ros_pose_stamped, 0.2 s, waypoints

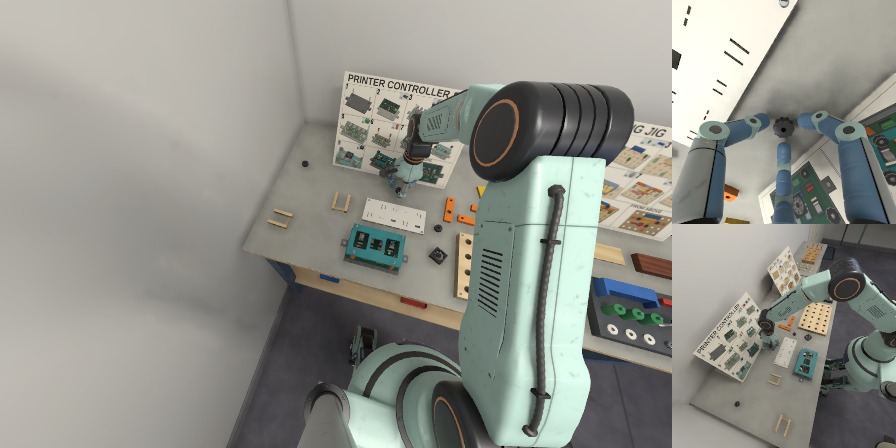R 546 141 23, 0 0 -100, 99 11 0, 38, tips 0 -27 146, 23 13 146, -23 14 146. Base. Camera 32 227 669, 44 13 -89, 28 -96 0
pose: {position: {x: 0.5462, y: 0.1410, z: 0.0231}, orientation: {x: -0.666, y: -0.746, z: 0.000, w: 0.001}}
gripper: {position: 0.0375}
thumb: {thumb_x: 0.0000, thumb_y: -0.0267, thumb_z: 0.1460}
index: {index_x: 0.0232, index_y: 0.0133, index_z: 0.1463}
middle: {middle_x: -0.0231, middle_y: 0.0135, middle_z: 0.1464}
base: {forward: 0.0000, left: 0.0000, turn_left: 0.000}

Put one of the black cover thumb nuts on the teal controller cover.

pose: {position: {x: 0.5463, y: 0.1411, z: 0.0141}, orientation: {x: -0.669, y: -0.743, z: -0.006, w: 0.002}}
gripper: {position: 0.0378}
index: {index_x: 0.0235, index_y: 0.0134, index_z: 0.1464}
middle: {middle_x: -0.0234, middle_y: 0.0138, middle_z: 0.1465}
base: {forward: -0.0001, left: -0.0001, turn_left: 0.000}
